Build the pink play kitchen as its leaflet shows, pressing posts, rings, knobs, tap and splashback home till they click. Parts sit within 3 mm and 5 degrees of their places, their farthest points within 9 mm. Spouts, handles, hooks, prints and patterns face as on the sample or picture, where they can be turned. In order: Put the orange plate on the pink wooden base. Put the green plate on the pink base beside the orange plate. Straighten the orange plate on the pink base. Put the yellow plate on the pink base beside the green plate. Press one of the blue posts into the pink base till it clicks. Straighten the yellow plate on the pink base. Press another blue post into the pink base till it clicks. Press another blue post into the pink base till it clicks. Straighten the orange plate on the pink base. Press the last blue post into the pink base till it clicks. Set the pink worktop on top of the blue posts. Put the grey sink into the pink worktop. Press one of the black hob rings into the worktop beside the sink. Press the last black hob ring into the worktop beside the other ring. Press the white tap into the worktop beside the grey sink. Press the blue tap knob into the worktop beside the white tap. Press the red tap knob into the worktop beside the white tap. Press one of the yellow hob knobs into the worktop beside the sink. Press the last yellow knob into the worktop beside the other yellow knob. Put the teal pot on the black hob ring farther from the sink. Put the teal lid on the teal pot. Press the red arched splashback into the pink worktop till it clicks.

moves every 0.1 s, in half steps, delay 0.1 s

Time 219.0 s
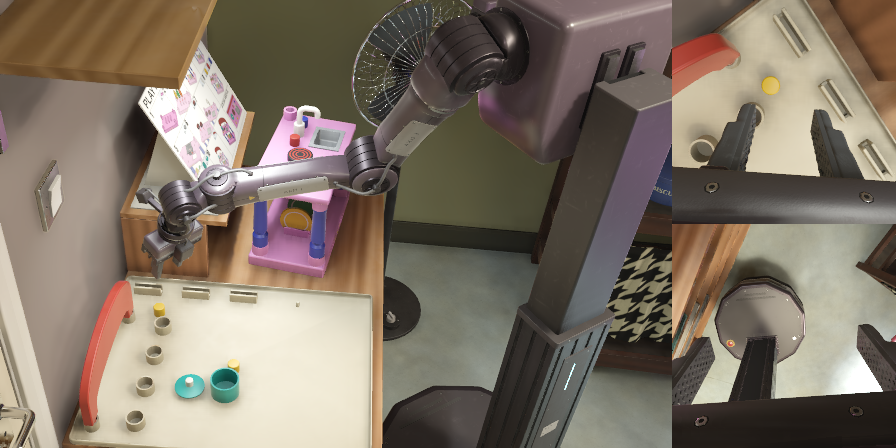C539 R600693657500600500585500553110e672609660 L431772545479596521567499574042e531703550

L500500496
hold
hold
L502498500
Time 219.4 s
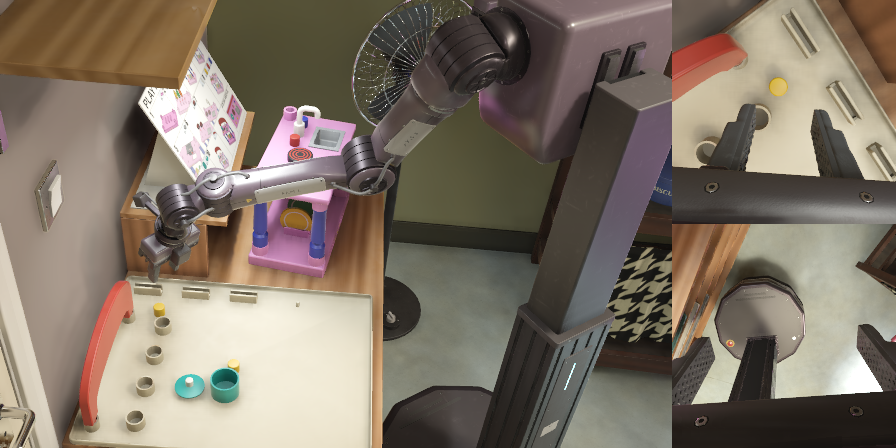C539 R600693657500600500585500553110e672609660 L430773544478595520567500574042e529703549

hold
hold
L504498502
hold
hold
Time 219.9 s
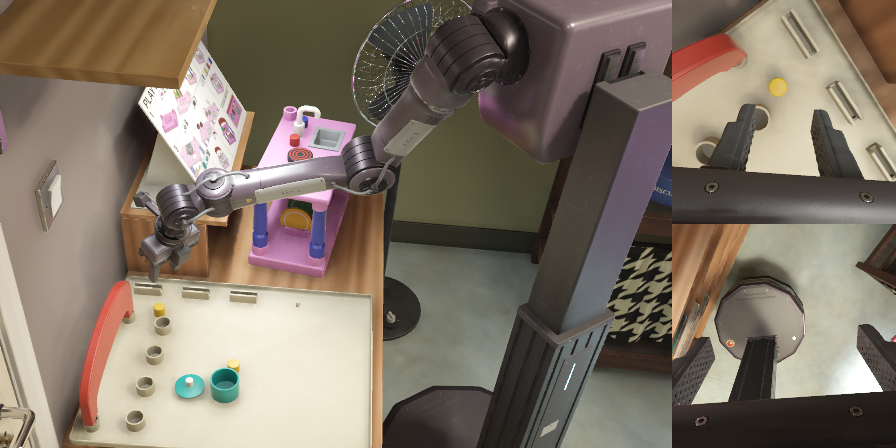C539 R600693657500600500585500553110e672609660 L430773544478596520567500574042e530703549

hold
R504504498 L502502498
R504516498e496518500 L502514498e494514505
R502532500e496536500 L502530500e496532504
R502544500e496544502 L504544502e498542500
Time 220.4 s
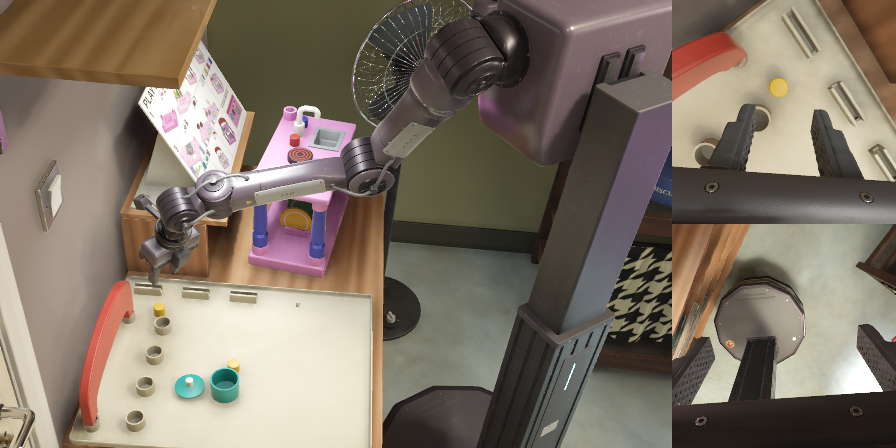C539 R600696657500600500585500553110e672611661 L430775544478595520567500574042e529704550

R502550500e496546502 L502550500e496540498
R504548500e496546502 L502546498e496540500
R504540498e498542500 L502538498e498540500
R504532498e498538500 L504530500e500540500
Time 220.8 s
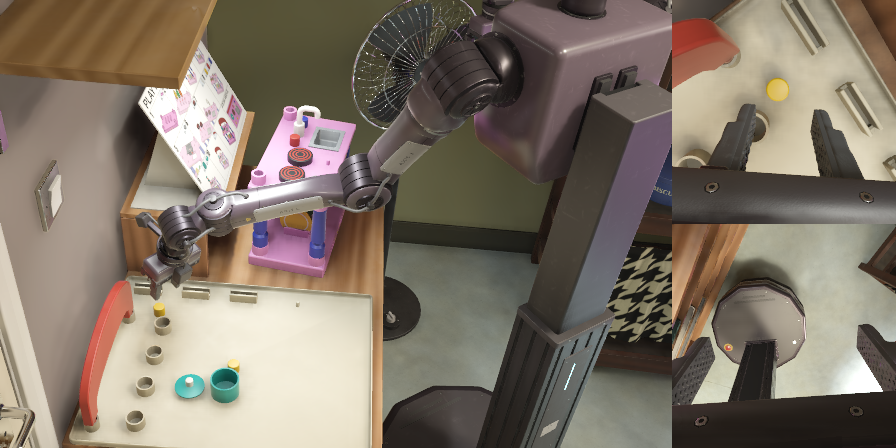C539 R600707657500600500585500553110e672621661 L430786544478596520567500574042e529713550

R504520498e498530498 L504520500e502536500
hold
hold
hold
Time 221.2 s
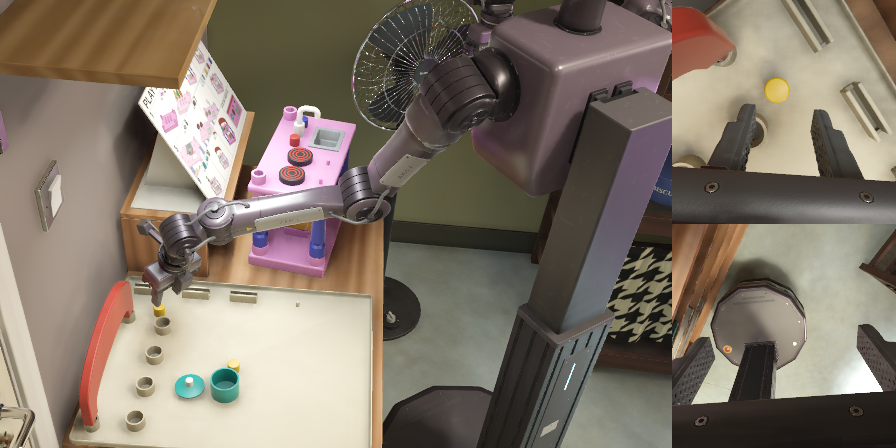C539 R600710657500600500585500553110e672627660 L430790544478596520567500574042e529720550

R504502500
hold
L498498500
L490498499
